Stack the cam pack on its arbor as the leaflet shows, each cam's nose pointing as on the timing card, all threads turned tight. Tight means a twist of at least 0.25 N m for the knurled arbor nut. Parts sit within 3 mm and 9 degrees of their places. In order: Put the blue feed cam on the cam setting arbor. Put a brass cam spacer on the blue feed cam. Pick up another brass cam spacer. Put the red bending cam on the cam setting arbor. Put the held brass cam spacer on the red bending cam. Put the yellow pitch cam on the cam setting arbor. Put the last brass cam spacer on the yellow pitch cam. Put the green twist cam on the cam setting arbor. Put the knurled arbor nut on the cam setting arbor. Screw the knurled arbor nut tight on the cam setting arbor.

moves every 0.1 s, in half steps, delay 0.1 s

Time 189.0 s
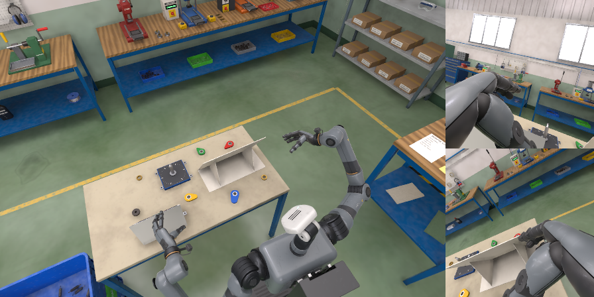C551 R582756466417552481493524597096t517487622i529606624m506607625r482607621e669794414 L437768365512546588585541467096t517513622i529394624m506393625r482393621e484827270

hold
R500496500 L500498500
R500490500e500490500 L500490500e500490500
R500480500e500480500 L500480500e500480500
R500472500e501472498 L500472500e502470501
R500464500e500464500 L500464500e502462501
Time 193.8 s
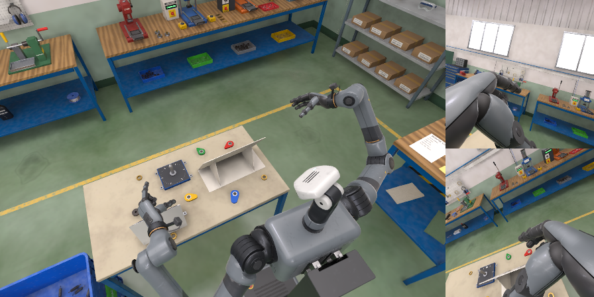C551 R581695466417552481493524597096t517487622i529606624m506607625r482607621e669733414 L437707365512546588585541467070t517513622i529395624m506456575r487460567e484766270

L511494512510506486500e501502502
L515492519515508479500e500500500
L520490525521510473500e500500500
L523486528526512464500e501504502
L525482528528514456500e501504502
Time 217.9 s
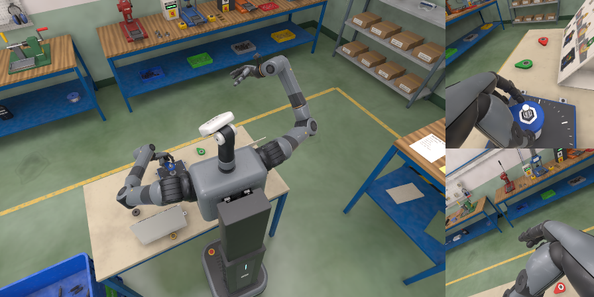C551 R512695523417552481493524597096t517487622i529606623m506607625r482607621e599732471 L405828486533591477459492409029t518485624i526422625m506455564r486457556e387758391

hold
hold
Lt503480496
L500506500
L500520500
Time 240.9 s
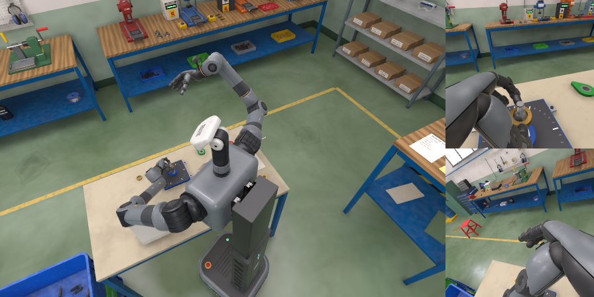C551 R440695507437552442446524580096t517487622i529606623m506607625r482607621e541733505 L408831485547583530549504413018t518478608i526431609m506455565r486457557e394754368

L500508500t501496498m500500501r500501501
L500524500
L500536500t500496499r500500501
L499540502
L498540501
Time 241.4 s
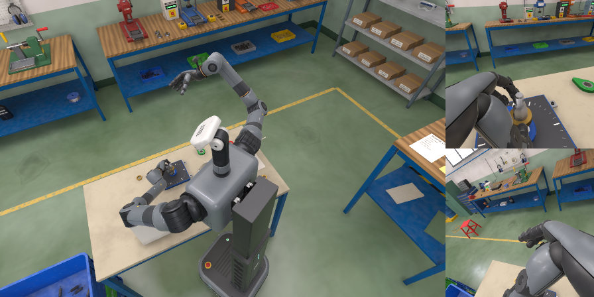C551 R440695507437552442446524580096t517487622i529606623m506607625r482607621e541733505 L408838485547583530549504413018t517478608i526431609m506455566r487458559e398758369

L500536500
L500526500t501495498
L500512500t501496498
Li500504499
hold
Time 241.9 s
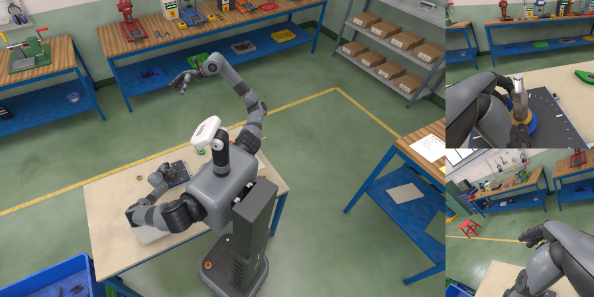C551 R440695506437552442446524580096t517487622i529606623m506607625r482607621e541733505 L408843485547583531549504413018t517478608i526431609m506455566r487458559e401762370

hold
L499502502500496500500t500498499i500502499
L499502502500494500500t500501500i500500499
L500500500i500499500
L500498500t500502500i500498500
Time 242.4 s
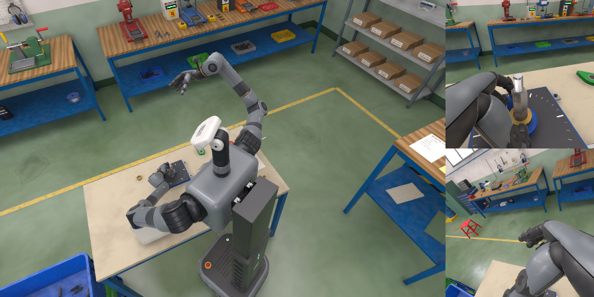C551 R440695506437552442446524580096t517487622i529606624m506607625r482607621e541733505 L408843485546583532552504414018t517478608i526431609m506455566r487458559e402763369

L496484499500502500500t500503500i500497500
L494468498500506500500t500504500i500496500
L488456492t500506500i501493500m500501503r500501503
L479446487t500504500m500500505r500501505
L467432479m500501507r500501505
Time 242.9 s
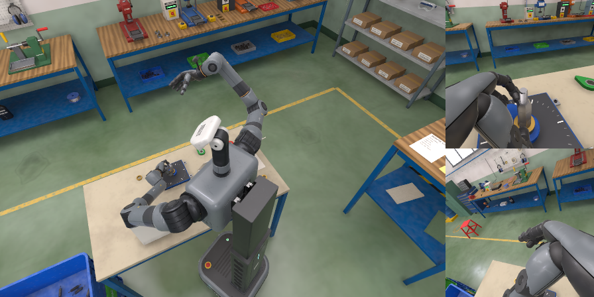C551 R440695507437552442446524580096t517487622i529606623m506607625r482607621e541733505 L406836484546583531550504413027t517484608i527425609m506456567r487459560e397758368

L459418475r500501504
L467412465500494500500m500500504r500500503e458430454
L484414456500486500500r500500502e470452433
L508420446502476501500e487486412
L521420444504468501500
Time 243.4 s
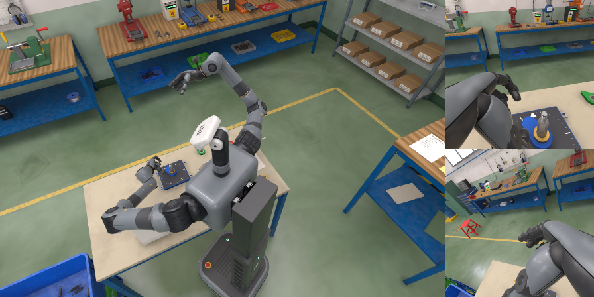C551 R440695507437552442446524580096t517487622i529606623m506607625r482607621e541733505 L399812473542583536558505419029t517485608i527422609m506456574r487459566e387743351

L508412461502470499500
L486402477500476494500
L473402479497482491500
L467408469497484491500e487420461
L461422449498490487500
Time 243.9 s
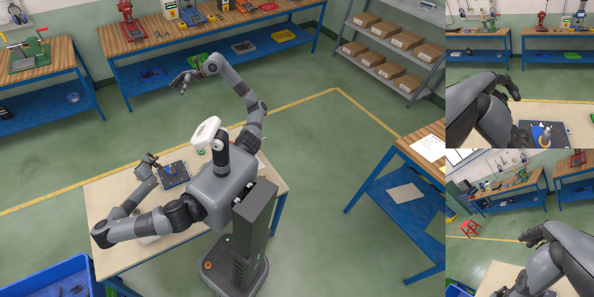C551 R440695507437552442446524580096t517487622i529606623m506607625r482607621e541733505 L396789465537582544574503433029t517485608i527422609m506456574r487460566e385736340

L457436428499496483500
L455448422499502483500
L457458427499504483500
L463468443500504487500
L474478461498504491500
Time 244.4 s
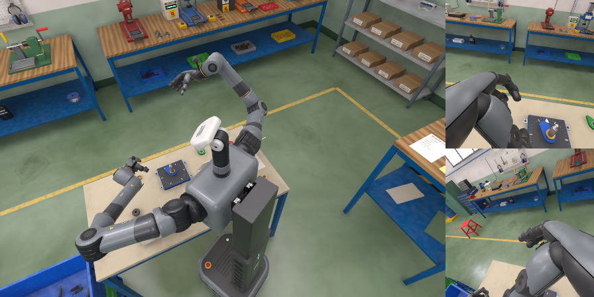C551 R440695506437552442446524580096t517487622i529606623m506607625r482607621e541733505 L385774447547576545575492435029t517485608i527422609m506456574r487460566e387714323

L487490479e509464492
L496496493e503486497
L498500499501500498500e500498500
hold
L500500500500500500500
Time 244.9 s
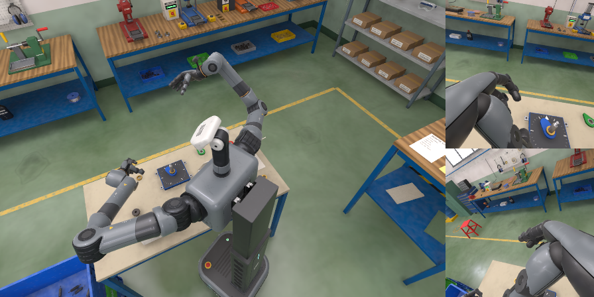C551 R440695506437552442446524580096t517487622i529606623m506607625r482607621e541733505 L383772443551574544574489434029t517485608i527422609m506456574r487460566e390707319

hold
hold
hold
B498500496
B495500489
B492500479
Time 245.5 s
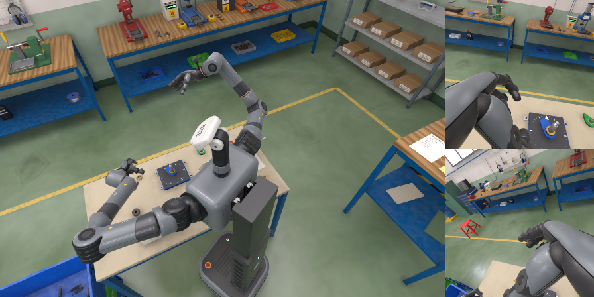C551 R440695507437552442446524581096t517487622i529606623m506607625r482607621e542733505 L383772443551574544574489433029t517485608i527422609m506456574r487460566e390707319

R506498500 B488500470
R508498500 L506498502 B485501463
B482501456
B479501450
R502500499 B476501445
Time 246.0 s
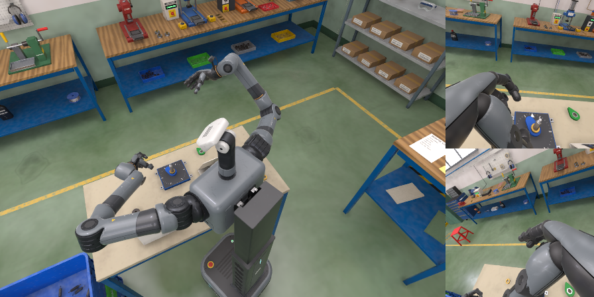C551 R461695509431552450456524586096t517487622i529606623m506607625r482607621e562733495 L397772453555574537565489425029t517485608i527422609m506456574r487460566e389707329

B473501439
L502498499 B471502433
B469502427
B468502424
B467503423
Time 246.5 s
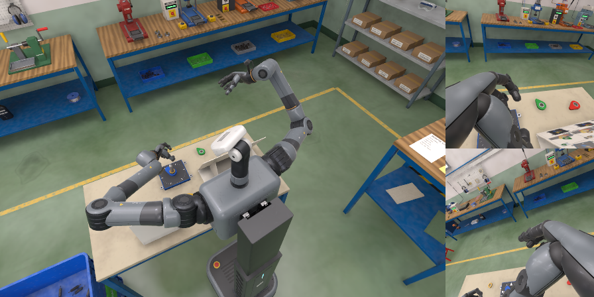C551 R504695505421552468478524594096t517487622i529606623m506607625r482607621e598733468 L428772466563574523546489412029t517485608i527422609m506456574r487460566e391707348

B466503419
R499498498 B465503419
B464503419
R499498496 B464503419
B465503419
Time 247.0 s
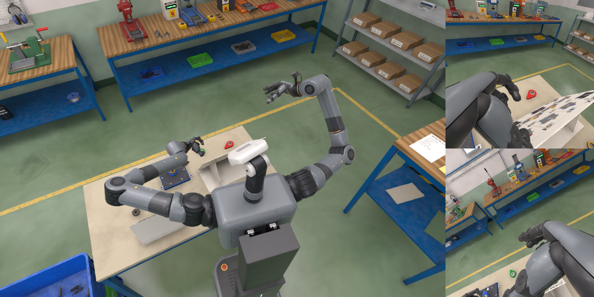C551 R556695487415552493507524597096t517487622i529606623m506607625r482607621e634733422 L471772472567574503517489402029t517485608i527422609m506456574r487460566e400707371

B467503421
B468503424
B469503428
B470502433
B472502438
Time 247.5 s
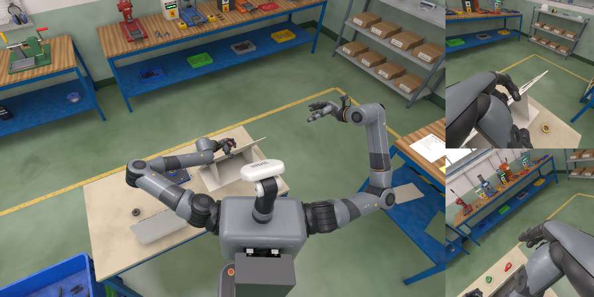C551 R598695454417552519536524590096t517487622i529606623m506607625r482607621e653733369 L513772465565574483487489401029t517485608i527422609m506456574r487460566e415707390

B475502443
B478502447
B480501455
R498502506 L497502503 B483501462
B487501469
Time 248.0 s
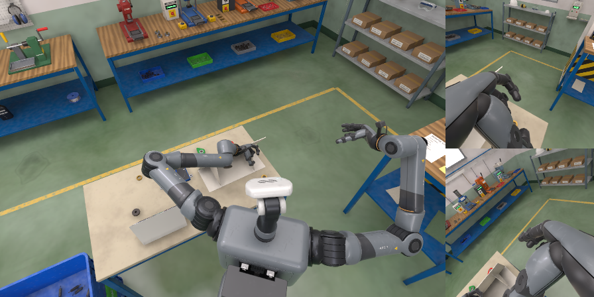C551 R621695423422552536554524581096t517487622i529606623m506607625r482607621e657733329 L541771452560574470466489406029t517485608i527422609m506456574r487460566e428707400

B491501475
R497500503 B494501483
R498500506 L499502504 B497501491
hold
R499500504
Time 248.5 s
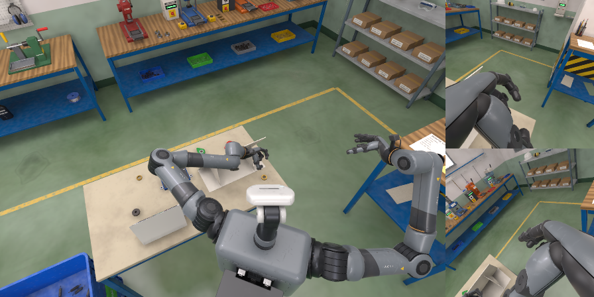C551 R627695411426552542560524576096t517487622i529606623m506607625r482607621e657733315 L549771446557574465459489409029t517485608i527422609m506456574r487460566e433707402

hold
hold
hold
B501500499
B503500495
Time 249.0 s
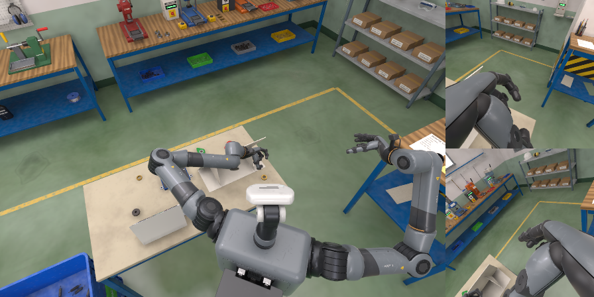C551 R627695411426552542560524576096t517487622i529606623m506607625r482607621e657733315 L549772446557574465459489409029t517485608i527422609m506456574r487460566e433707402

B508500486
B514500474
R505502504 B519499463
L508502502 B524499453
B529498445
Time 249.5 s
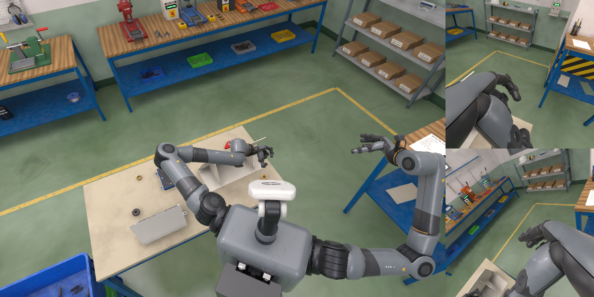C551 R634694410428552546564524573096t517487622i529606623m506607625r482607621e659733312 L558771450555574462454489412029t517485608i527422609m506456574r487460566e441707413

R504502499 B533498438
B536497431
L502502501 B540496426
R502500499 B543496421
L504500499 B545496420
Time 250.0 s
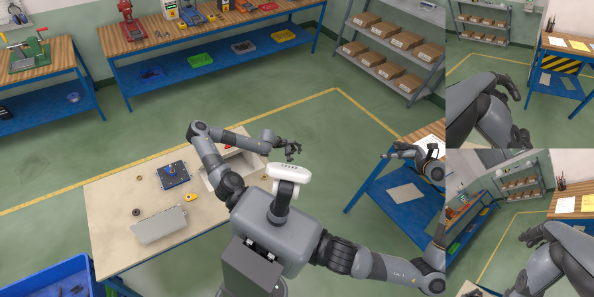C551 R662694400440552561579524557096t517487622i529606623m506607625r482607621e664733299 L597772456546574451436489424029t517485608i527422609m506456574r487460566e474707445

L504500499 B546495418
B548495416
R501500496 B548495417
B548495420
B547495421
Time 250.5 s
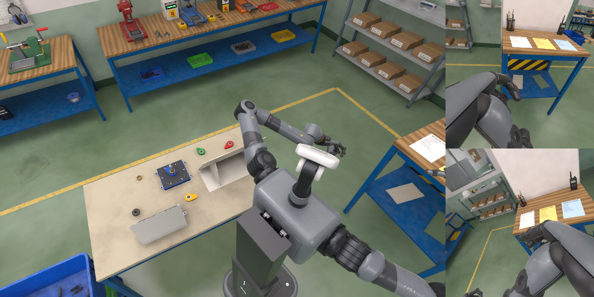C551 R698695374464552578593524527096t517487622i529606623m506607625r482607621e666733276 L655772448526574438414489450029t517485608i527422609m506456574r487460566e542707482

B545495425
B543496429
B541496434
B538496439
B534497444
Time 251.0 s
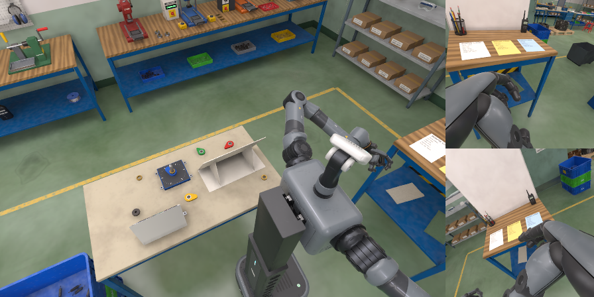C551 R719695347485552584597524502096t517487622i529606623m506607625r482607621e663733262 L697772429509574434404489474029t517485608i527422609m506456574r487460566e589707491

B530497453
R496498501 L496498501 B526498460
B521498467
R495498503 B515498476
L495498503 B510498484
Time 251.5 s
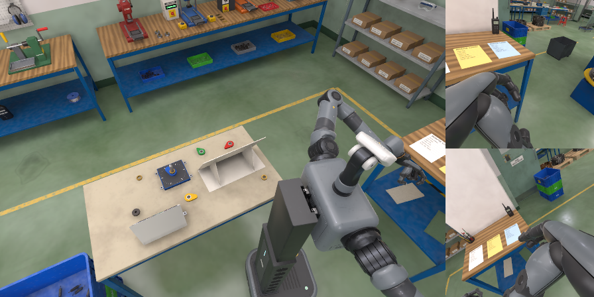C551 R730695324501552586596524484096t517487622i529606623m506607625r482607621e659733252 L723772409497574433401489492029t517485608i527422609m506456574r487460566e628707490

R494498505 B505499493
L495498503
hold
hold
hold
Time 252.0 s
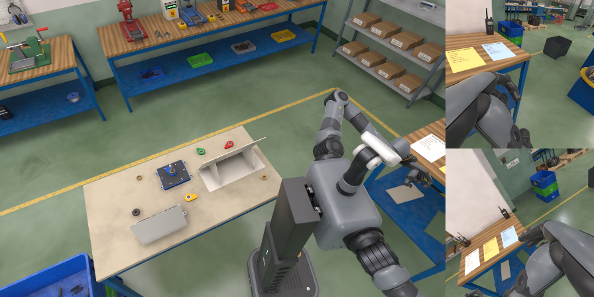C551 R731695322503552585595524482096t517487622i529606623m506607625r482607621e659733251 L726772407496574433401489494029t517485608i527422609m506456574r487460566e634707489

hold
hold
hold
hold
hold
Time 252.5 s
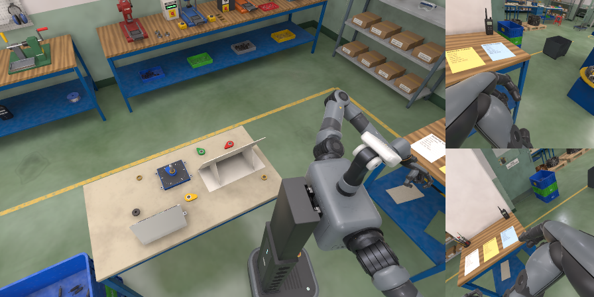C551 R731695321504552586595524481096t517487622i529606623m506607625r482607621e658733251 L726772406495574433401489495029t517485608i527422609m506456574r487460566e634707489

B500500500
B502500503
B506500509
B512500519
R505502504 L503502503 B518501531
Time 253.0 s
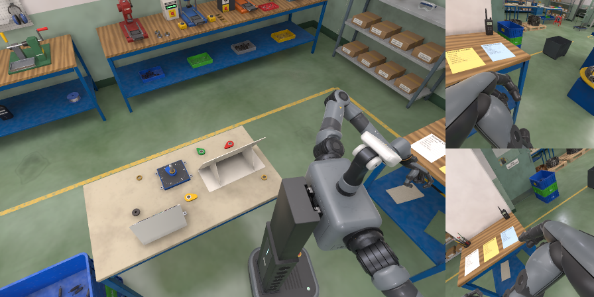C551 R731695321504552586595524482096t517487622i529606623m506607625r482607621e659733251 L727771407496574433401489495029t517485608i527422609m506456574r487460566e635707489

B524501543
B529502552
L503502505 B534503561
R503500505 B539503568
B544504572
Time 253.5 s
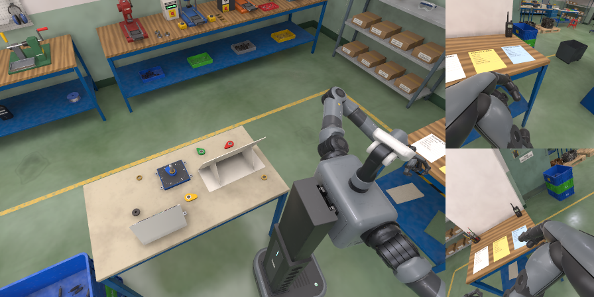C551 R750695343492552585597524495096t517487622i529606623m506607625r482607621e688733263 L734772427504575433402489481029t517485608i527422609m506456574r487460566e631707496

B547505576
L501502504 B550505581
R500500506 B553506581
B555506582
B555506583
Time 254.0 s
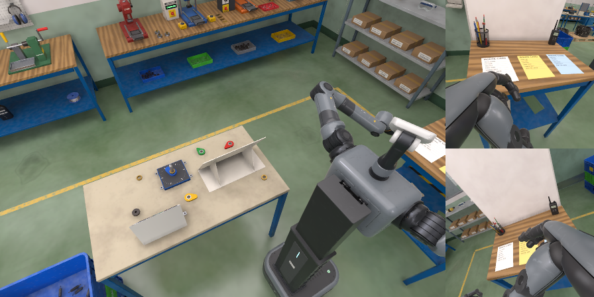C551 R777695399466552579594524524096t517487622i529606623m506607625r482607621e747732309 L736772473524575438413489452029t517485608i527422609m506456574r487460566e615707509

B556506581
B556506581
B555506578
B553506575
B551505570
